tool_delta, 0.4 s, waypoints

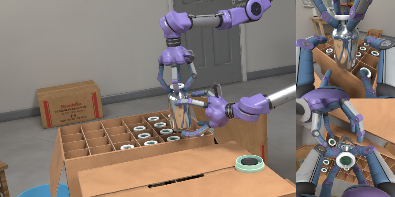R 74 461 1740, 0 100 0, -99 0 16, 44, tips 0 -32 177, 31 0 177, -1 32 177, -31 1 177. L 115 567 1710, -79 17 59, 33 -70 64, 159, tips 0 90 179, 89 0 179, 0 -89 179, -89 0 179. Camera 1356, -3 27 96, 99 10 0

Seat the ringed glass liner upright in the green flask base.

R500500499500500500485t500504499i497499499m497494497r506501497 L500501504500499500499t500497500i498500500m500502500r502500500
